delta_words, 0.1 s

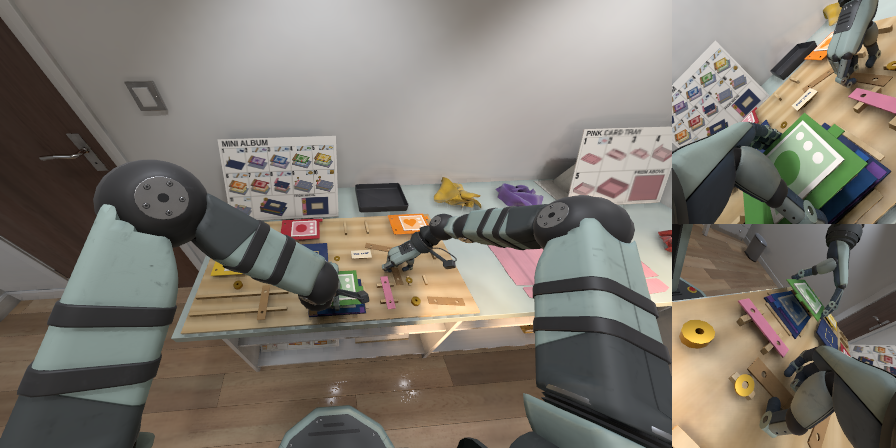R 187 600 389, -1 100 0, -99 -1 -11, 20, tips 13 16 91, 14 62 91, 5 37 63, -8 34 56. L 0 552 308, 16 99 3, 5 2 -100, 81, tips 13 18 100, 17 -92 103, 3 -89 105, -11 -93 100. Base. Camera 615, 0 71 71, 100 0 0

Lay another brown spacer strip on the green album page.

R down 5 tipaway 0 open 1t501500500i500499500m500500500r499500500 L right 1 down 6 tipaway 0t499495501i500508503m500504501r500500500 B500500500
